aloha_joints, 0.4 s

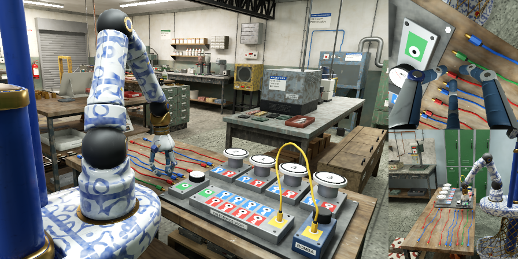R joints -48 23 -27 128 7 34 -72, 381 116 924, 0 -12 -99, 2 99 -12, 28, tips 0 -22 147, 19 11 146, -19 11 146. Torso joints 570. Base. Camera -307 -591 1363, 74 61 -26, 64 -77 3
[-0.843, 0.403, -0.472, 2.232, 0.126, 0.599, -1.256, 0.20, 0.000, -0.022, 0.147, 0.019, 0.011, 0.146, -0.019, 0.011, 0.146, 0.570, 0.000, 0.000, 0.000]

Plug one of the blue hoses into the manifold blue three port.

[-0.831, 0.436, -0.440, 2.240, 0.142, 0.549, -1.281, 0.20, 0.000, -0.022, 0.147, 0.020, 0.011, 0.146, -0.019, 0.011, 0.146, 0.570, 0.000, 0.000, 0.000]
